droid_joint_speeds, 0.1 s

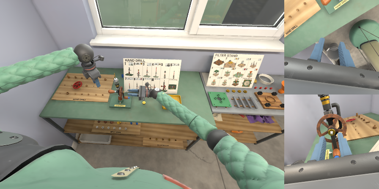R joints 37 10 -66 67 -42 51 -105, 695 270 145, -20 98 0, 98 20 0, 29. L joints 29 73 -39 126 72 -92 11, 570 425 337, 0 0 -100, -56 -83 0, 34. Torso joints 904. Base. Camera 136 26 896, 59 15 -79, 25 -97 0

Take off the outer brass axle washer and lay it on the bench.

[0.00, -0.14, -0.03, -0.06, -0.05, -0.09, 0.01, 0.74, -0.01, 0.01, 0.00, 0.00, 0.01, 0.02, -0.01, 0.69, 0.000, 0.000, 0.000, 0.00]
